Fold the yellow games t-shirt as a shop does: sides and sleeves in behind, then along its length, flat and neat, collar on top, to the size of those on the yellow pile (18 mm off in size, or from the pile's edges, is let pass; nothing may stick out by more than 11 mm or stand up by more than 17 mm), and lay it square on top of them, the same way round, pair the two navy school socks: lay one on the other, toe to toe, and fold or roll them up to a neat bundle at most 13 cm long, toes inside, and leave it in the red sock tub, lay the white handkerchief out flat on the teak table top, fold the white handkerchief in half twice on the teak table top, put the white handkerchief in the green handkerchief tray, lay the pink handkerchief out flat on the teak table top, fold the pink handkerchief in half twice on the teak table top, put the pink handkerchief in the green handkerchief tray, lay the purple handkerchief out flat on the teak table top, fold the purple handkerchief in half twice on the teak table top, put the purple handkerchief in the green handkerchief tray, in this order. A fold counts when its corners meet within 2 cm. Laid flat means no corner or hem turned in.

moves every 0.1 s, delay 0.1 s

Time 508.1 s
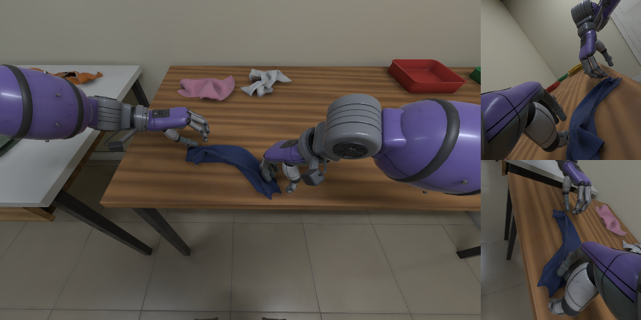C552 R523596308511599488435516574042t515519624i521576625m504577625r487578622e605547272 L469596342551586510416552481018t515468623i521436625m504433624r487434622e402522284 E500552

R500505499 L500505500t500501500i500499500m500500501e497509498
R499506500 L500506501t500506501m500502501e498509499
R500507500 L500508500m500500501e499510500
R500508500 L500508500e499508499
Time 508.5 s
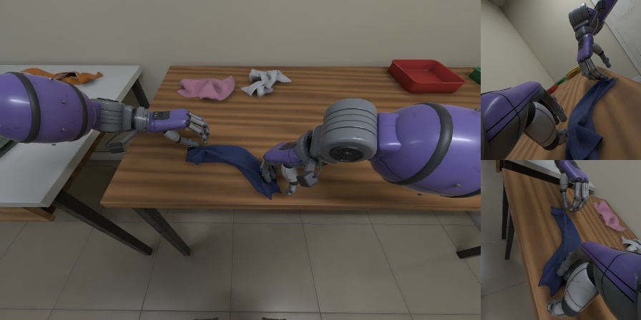C552 R523598308511598487436517575046t515517624i521577625m504577625r487578622e604548273 L469597342552585510417553484017t515467623i521436625m504434625r487434622e401526283 E500552

R500508500 L500508500e499509499
R500508500 L500508500e499509499
R500507500 L500507500e500508500
R500507500 L500506500e500507500
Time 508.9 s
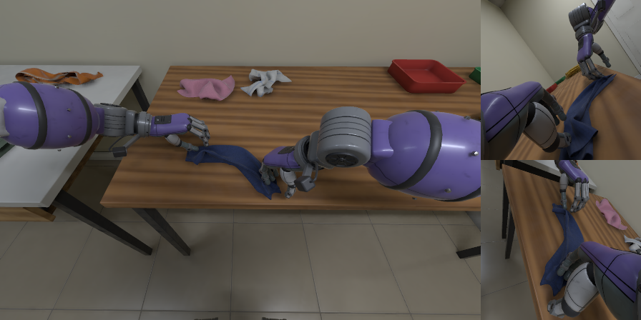C552 R522602308511598487436517575046t515517624i521577625m504577625r487578622e604550272 L469601342552585510417553484022t515472624i521435625m504434625r487434622e401529283 E500552

Le499505499
L500502500
hold
hold
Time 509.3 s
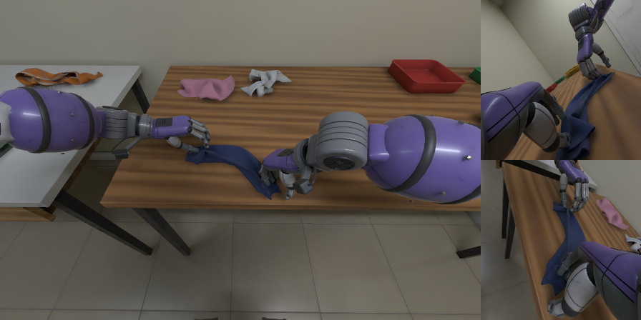C552 R522603308511599487436517575045t515517624i521577625m504577625r487578622e604550272 L469602342552585510417553484022t515472624i521435625m504434625r487434622e400532283 E500552

R501502500 L500501500t499500500
R501503499 L500502500
L501502499t499500501e498505498
R502502498 L502501498e497504497
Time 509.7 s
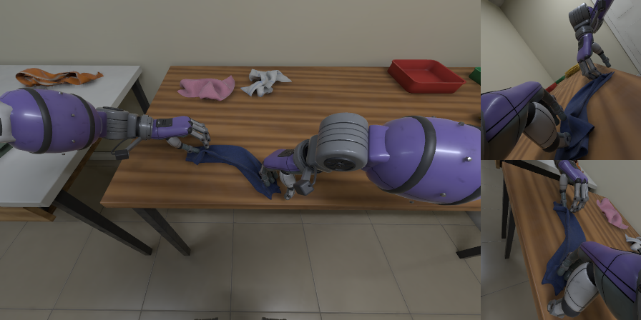C552 R523604308511599487436517575046t515517624i521577625m504577625r487578622e604551272 L470603342552585510417553484021t515471624i521435625m504434625r487434622e401532283 E500552

R503502495 L502501496t500501501e497504498
R504502493 L504501494
R505502492i501500501 L505501492t501503500
R505502490 L505501491
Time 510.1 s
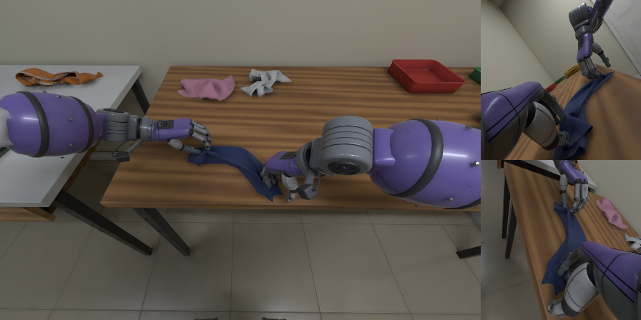C552 R524604307511599488436517575046t515517624i521578625m504577625r487578622e605550270 L471603340552585510417553484020t514470624i521435625m504434625r487434622e399533282 E500552

R506502489 L505501490
R506503488i500499500 L506500490t502504501
R507504488502500502500 L506500490
R508504487504500504500 L506501489t502504501
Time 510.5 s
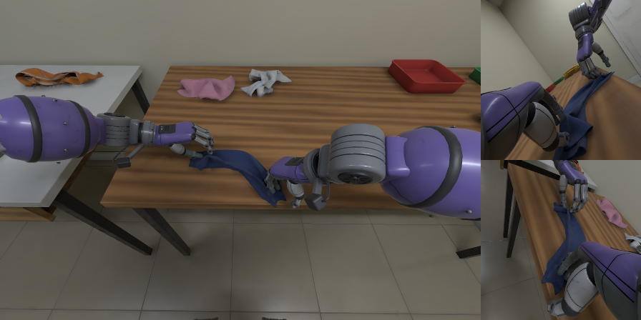C552 R526604302510599488436516575046t515516624i521578626m504577625r487578622e608550267 L473603336552585510417553484021t515471624i521435625m504434625r487434622e397533280 E500552

R508505487506500505500i500499500 L506501489t502504501
R507505488507500506500i500498500 L506501490
R507506489508500507500 L505501492t501505501
R506506491509501508500 L503501494
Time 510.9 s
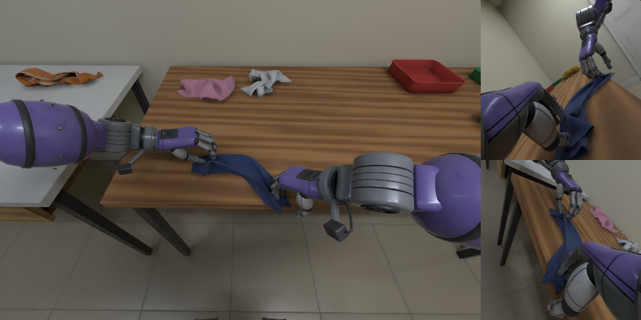C552 R528605298501600499435502576046t515516624i521578626m504577625r487578622e614549258 L475603332552585510417553484021t515471624i521435625m504434625r487434622e395532278 E500552

R505506492511501509500 L503501495
R504506494511501510500 L502502497
R503507496511500510500 L501502498
R502507498512500510500
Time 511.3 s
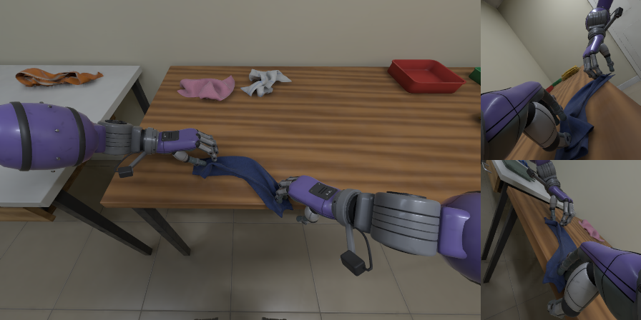C552 R530606296487598515437480575046t515516624i521578626m504577625r487578622e620548245 L476603330552585510417553484022t515472624i521435625m504434625r487434622e395532277 E500552

R501506499512501510500i500497499
R501506499512501510500
R501506499513500510500
R501507499513500510500
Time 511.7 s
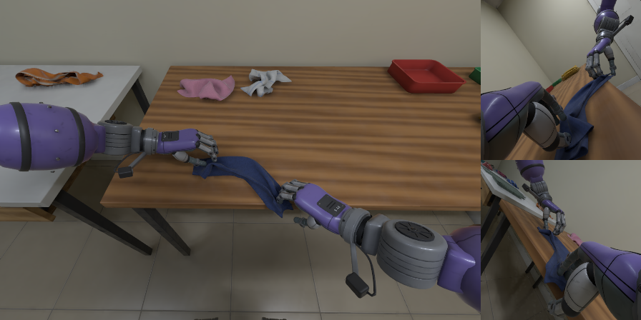C552 R529608296474591533442458570045t515516624i521576625m504577625r487578622e621549237 L476603330552585510417553484022t515472624i521435625m504434625r487434622e394532277 E500552

R500507499512500510500e498511488
R500506499512501510500i500499500
R500506500511501510500
R500506500510500509500i499500500
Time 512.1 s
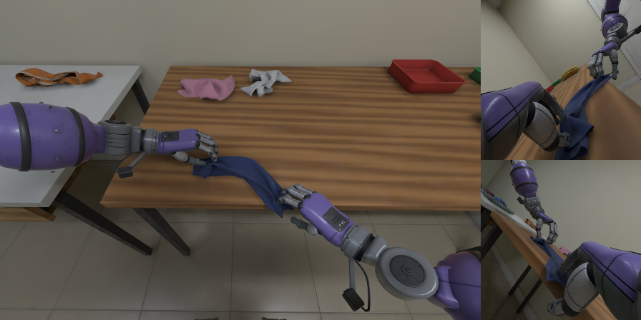C552 R529610296462579548451438561045t515516624i521576625m504577625r487578622e621553231 L476603330552585510417553484022t515472624i521435625m504434625r487434622e394532277 E500552

R500505500510500508500
R499504501509500507500i500500501
R499504501508500506500i500500501
R499504501506500506500
